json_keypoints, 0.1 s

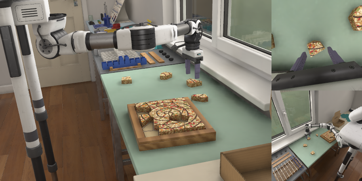R 844 67 55, 0 -1 -100, -15 99 -1, 72. Base. Camera 321 -1262 542, 17 92 -37, 98 -21 -7
{"arm": {"points": [843.6, 67.4, 175.5, 850.7, 21.5, 55.7, 836.5, 111.9, 55.2]}, "base": [0.0, 0.0, 0.000]}

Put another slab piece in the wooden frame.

{"arm": {"points": [843.3, 66.4, 173.1, 850.6, 20.7, 53.3, 836.4, 111.1, 52.9]}}
